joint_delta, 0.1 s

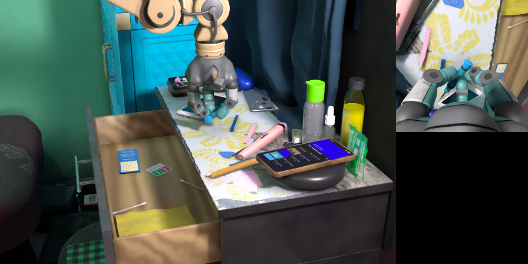R joints -47 68 121 0 90 -150, 526 530 801, 0 0 -100, -96 -29 0, 15, tips 0 -21 120, 15 8 118, -14 8 117. Torso joints 62. Camera 1159 -273 1224, -58 70 -42, 77 63 -3

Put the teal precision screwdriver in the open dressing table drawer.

R501497497500500499485t500504498i497498499m501499499
